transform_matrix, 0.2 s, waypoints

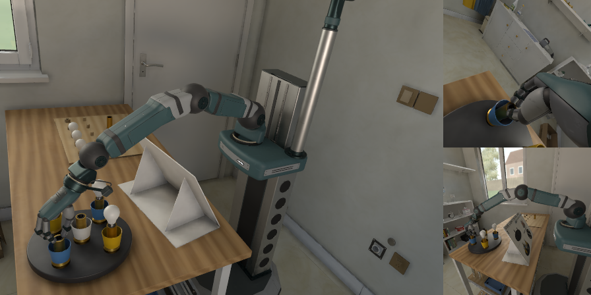R 808 194 128, 1 0 -100, 97 24 1, 14, tips 15 31 124, 21 60 125, 4 60 124. Base. Camera 878 967 796, -53 -73 -44, -84 52 14
matrix: -0.236 0.972 0.014 0.808 0.972 0.236 -0.001 0.194 -0.004 0.013 -1.000 0.128; gripper: 0.014; thumb: 0.015 0.031 0.124; index: 0.021 0.060 0.125; middle: 0.004 0.060 0.124
base: 0.000 0.000 0.000

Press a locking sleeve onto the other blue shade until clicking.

matrix: -0.234 0.972 0.006 0.807 0.972 0.235 -0.002 0.192 -0.003 0.005 -1.000 0.136; gripper: 0.013; thumb: 0.015 0.033 0.124; middle: 0.004 0.062 0.126
